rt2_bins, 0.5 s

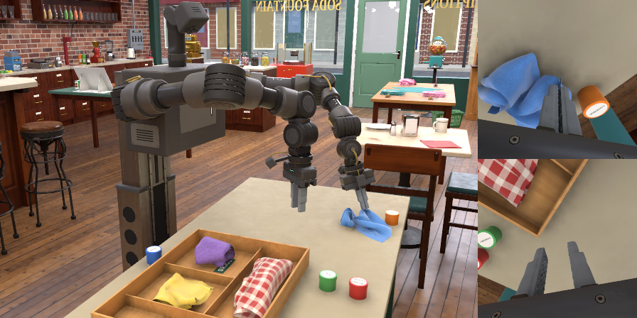R 562 -132 171, 0 0 -100, -80 61 0, 28. L 648 267 54, 34 -3 -94, 75 61 25, 2. Base. Camera 1052 -1313 657, -48 83 -26, 87 50 0

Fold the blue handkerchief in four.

0 130 136 128 128 128 131 191 132 113 128 128 128 123 255 130 128 137
